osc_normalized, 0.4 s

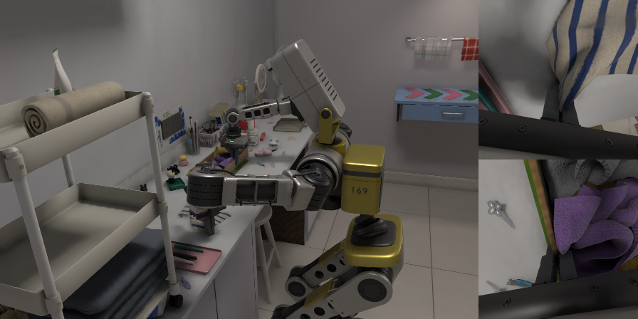R 507 -352 795, 1 0 -100, 100 -1 1, 6. L 389 173 773, 0 0 -100, -54 -84 0, 2. Base. Camera -159 1219 1492, 35 -86 -37, -93 -36 -6

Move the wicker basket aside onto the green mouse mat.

[0.001, 0.000, -0.022, -0.010, 0.007, 0.003, 1.00, 0.000, 0.000, 0.000, 0.000, 0.000, 0.000, 1.00, 0.000, 0.000, 0.000]
